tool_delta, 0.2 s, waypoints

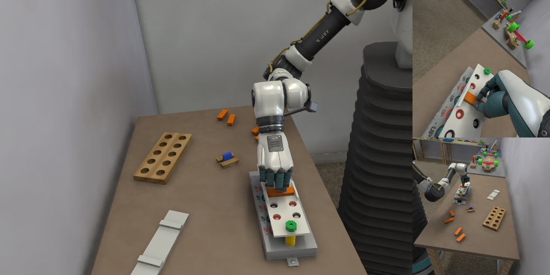R 127 564 612, -1 100 -2, 3 -2 -100, 0, tips 15 36 125, 17 53 124, 7 44 73, -10 40 64, -22 40 58. Base. Camera 667, -6 55 83, 99 10 0

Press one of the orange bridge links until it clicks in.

R500495506503501500500t501516495i501491497m500500497r500500497l501500498 B500500500
